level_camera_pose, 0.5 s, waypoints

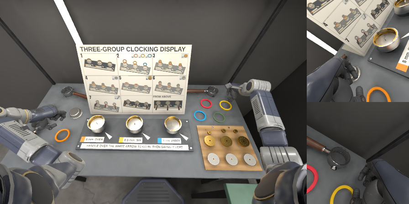R 459 619 500, 0 100 0, 19 0 98, 10, tips 17 29 106, 17 65 108, 6 43 75, -10 40 66, -21 39 60. L -471 582 304, 1 100 0, -52 0 -86, 10, tips 17 -29 107, 18 -65 108, 6 -43 74, -10 -40 66, -22 -39 59. Base. Head 0 53. Camera 660, 0 80 60, 100 0 0
R615655375500600500519500598010t500500500i500500500m500500500r500500500l500500500 L382645326501600500448500414010t500500500i500500500m500500500r500500500l500500500 B500500500 E500500

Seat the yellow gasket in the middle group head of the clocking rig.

R615668376501600500519500598010m501500500 Lt501500500r500500499
